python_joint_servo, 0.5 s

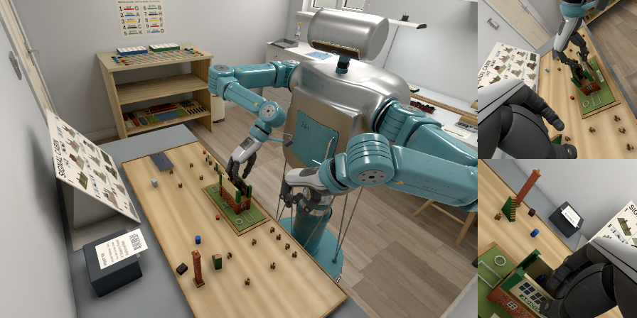R joints 101 14 -95 114 51 -94 99, 463 6 129, 5 -3 -100, 100 2 5, 14, tips 15 32 125, 21 61 125, 4 61 126. L joints 105 65 -81 100 116 -73 -34, 482 264 232, 0 0 -100, -35 94 0, 12, tips 15 -27 125, 15 -66 126, 7 -43 74. Torso joints 283. Base. Camera 844 542 680, -46 -66 -59, -84 54 4
right.servo_j([1.761, 0.238, -1.658, 1.998, 0.893, -1.633, 1.733])
right.gripper.move(0.014)
right.move_thumb(0.015, 0.032, 0.125)
right.move_index(0.021, 0.061, 0.125)
right.move_middle(0.004, 0.061, 0.126)
left.servo_j([1.837, 1.133, -1.412, 1.743, 2.025, -1.280, -0.597])
left.gripper.move(0.012)
left.move_thumb(0.015, -0.027, 0.125)
left.move_index(0.015, -0.066, 0.126)
left.move_middle(0.007, -0.043, 0.074)
torso.move(0.283)
base.move(0.000, 0.000, 0.000)

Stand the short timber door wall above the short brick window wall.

right.servo_j([1.805, 0.240, -1.631, 1.999, 0.946, -1.643, 1.720])
right.gripper.move(0.015)
right.move_index(0.021, 0.062, 0.126)
left.move_middle(0.006, -0.044, 0.074)
